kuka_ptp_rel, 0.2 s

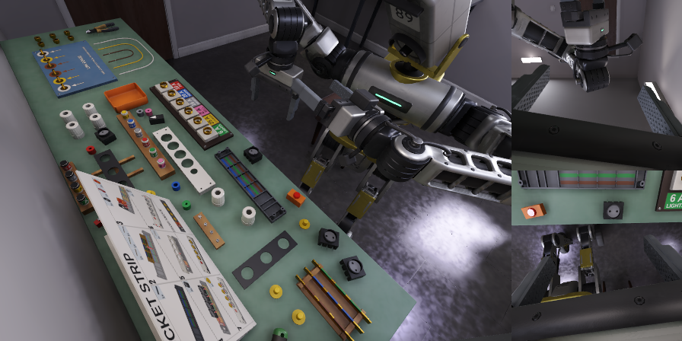R joints -19 128 43 120 -50 87 -130, 325 -239 259, 0 0 -100, 0 -100 0, 110. L joints 112 27 -99 93 21 45 -107, 380 -109 407, -32 -95 2, 91 -30 29, 110. Torso joints 388. Base. Camera 823 48 696, -52 -33 -79, -62 78 9

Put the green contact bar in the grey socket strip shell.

R: PTP_REL {A1 -0.06, A2 -0.08, A3 -0.09, A4 0.17, A5 -0.14, A6 -0.16, A7 0.06}
L: PTP_REL {A1 -0.33, A2 0.64, A3 -2.27, A4 0.22, A5 13.69, A6 -9.52, A7 -0.21}
SET_torso({t1 1.2})
